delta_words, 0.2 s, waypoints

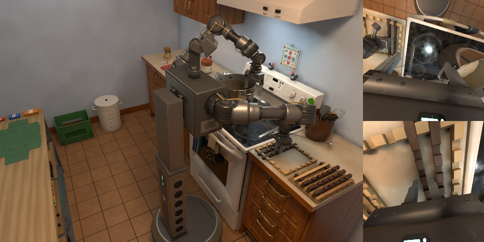R 598 1058 1256, -1 100 0, -45 0 89, 27. L 433 729 1448, 0 100 0, -47 0 88, 110. Base. Camera 2000, -1 55 83, 100 1 0

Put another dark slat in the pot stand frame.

R right 76 up 47 near 128 tipaway 0 L right 0 B500500500
